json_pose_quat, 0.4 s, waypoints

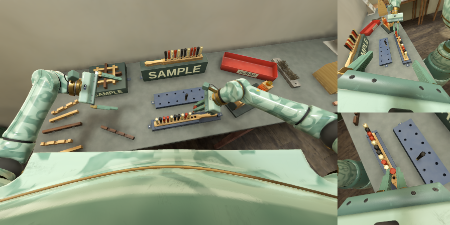R 390 -141 113, 10 56 -82, 99 -12 4, 14. L 390 208 241, 7 -89 -44, -92 11 -38, 110. Camera 85 -1 677, 45 -1 -90, -1 -100 0
{"right": {"position": [0.390, -0.141, 0.113], "rotation": [0.185, -0.710, -0.637, -0.235], "gripper": 0.014}, "left": {"position": [0.390, 0.208, 0.241], "rotation": [0.264, 0.484, -0.697, 0.458], "gripper": 0.110}}

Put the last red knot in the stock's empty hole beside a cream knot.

{"right": {"position": [0.382, -0.137, 0.097], "rotation": [0.194, -0.694, -0.655, -0.228], "gripper": 0.012}, "left": {"position": [0.390, 0.207, 0.241]}}
